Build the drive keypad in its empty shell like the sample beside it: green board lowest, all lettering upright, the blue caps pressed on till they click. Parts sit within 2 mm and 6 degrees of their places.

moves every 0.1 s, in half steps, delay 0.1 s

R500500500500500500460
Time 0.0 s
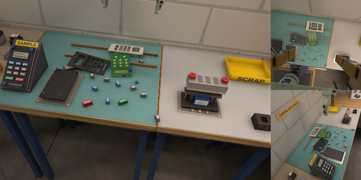C544 R504586442500600500599500486176e441457352

R500512502502504500460
R502530504504512500460
R505558508506528499460
R507584511506544501460
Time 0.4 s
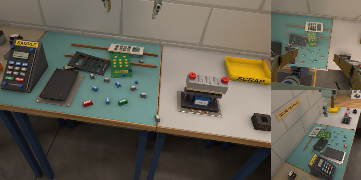C544 R504590443500600502598500480153e442457353

R509600513506560501460
R509606513506570501460
R507602511508576501460
R507602511508578503460
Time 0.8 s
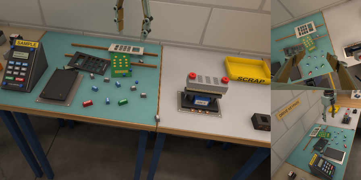C544 R506609445500600504583502444103e447463359

R507602509509576505460
R507606509509574505460
R505606508508568503467
R505600506508556503500
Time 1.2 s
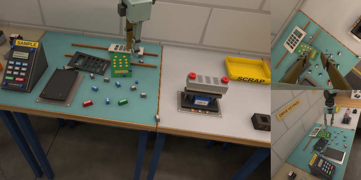C544 R507634448500600509533509406038e454471367

R502580504506538501500
R502556502504520500500
R500530500502506500500
R502512498
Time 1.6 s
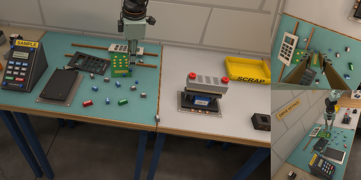C544 R508650448501599512509512401027e459479373

hold
hold
R498502502
R496516504
R497532508
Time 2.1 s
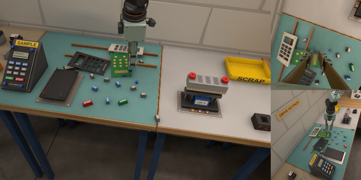C544 R508651448501599513509512401027e460479374

R499538506
R500532502500500500482
R500516500
hold
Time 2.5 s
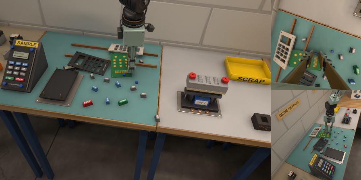C544 R507657449501599512509512401027e461484378

hold
R500500500
hold
R500496498
